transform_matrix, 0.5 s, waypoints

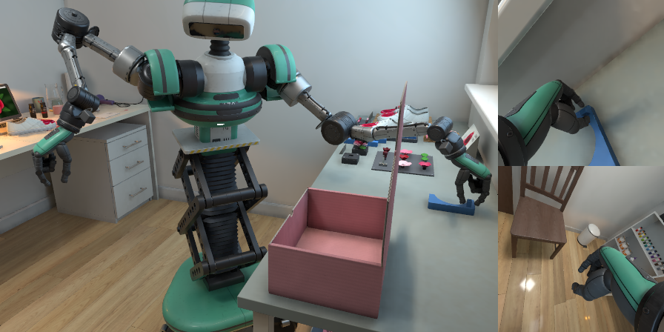R 262 -536 143, 0 0 -100, 20 -98 0, 13, tips 15 27 124, 15 67 126, 7 43 74, -10 40 66, -22 40 59. L 650 527 35, 0 0 -100, -75 -66 0, 10, tips 15 -29 125, 15 -64 125, 6 -43 75, -10 -40 66, -21 -39 59. Base. Camera 1359 -454 519, -87 37 -34, 40 92 -2
right matrix: 0.979 0.202 0.002 0.262 0.202 -0.979 0.004 -0.536 0.003 -0.003 -1.000 0.143; gripper: 0.013; thumb: 0.015 0.027 0.124; index: 0.015 0.067 0.126; middle: 0.007 0.043 0.074; ring: -0.010 0.040 0.066; little: -0.022 0.040 0.059
left matrix: 0.659 -0.752 -0.004 0.650 -0.752 -0.659 0.001 0.527 -0.003 0.003 -1.000 0.035; gripper: 0.010; thumb: 0.015 -0.029 0.125; index: 0.015 -0.064 0.125; middle: 0.006 -0.043 0.075; ring: -0.010 -0.040 0.066; little: -0.021 -0.039 0.059
base: 0.000 0.000 0.000

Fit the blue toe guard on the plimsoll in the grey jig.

right thumb: 0.014 0.027 0.124; little: -0.021 0.040 0.059
left matrix: 0.659 -0.752 -0.002 0.650 -0.752 -0.659 0.002 0.526 -0.003 0.000 -1.000 0.032; gripper: 0.002; thumb: 0.015 -0.035 0.125; index: 0.015 -0.060 0.125
